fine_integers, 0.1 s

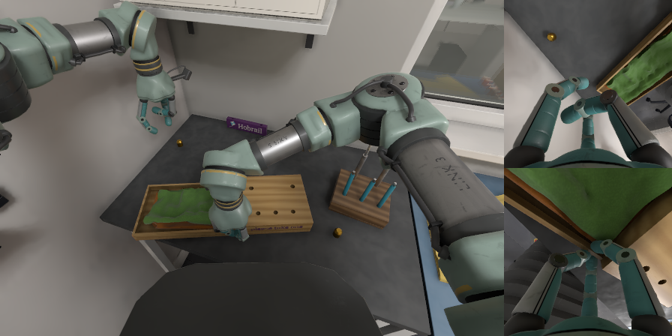R 374 43 30, 1 0 -100, 17 -99 1, 0, tips 0 -1 146, 15 4 148, -2 7 142. L 636 232 180, 0 0 -100, -34 -94 0, 35, tips 0 -28 102, 7 -4 147, -36 -20 146. Base. Head -1 47. Camera 108 0 565, 67 -1 -74, -1 -100 0
37433,4331,3033,31259,2662,134,36,0,-107,14553,1537,423,14760,-160,736,14234,63573,23227,18001,30931,-5402,-54,3523,0,-2810,10246,690,-357,14671,-3554,-2040,14646,0,0,0,-128,8243

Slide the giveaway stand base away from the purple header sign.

36784,4561,3020,31311,2755,-49,4364,0,2883,12057,-2728,-1587,10908,2612,-1480,11252,63551,23225,18003,30925,-5402,-55,3513,0,-2799,10186,702,-376,14683,-3558,-2113,14713,5,0,-4,-129,8240
